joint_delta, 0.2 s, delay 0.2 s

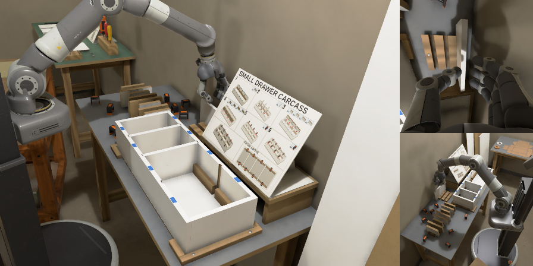R joints 24 43 0 75 -13 57 -23, 722 -288 189, 22 -7 -97, 93 -29 23, 21, tips 0 -23 176, 30 21 178, 0 21 178, -30 21 178. Torso joints 763. Base. Camera -378 -1221 835, 64 58 -50, 69 -72 5

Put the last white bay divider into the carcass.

R501502502498501496497501t500499500i500501500m500500500r500501500 B500500500
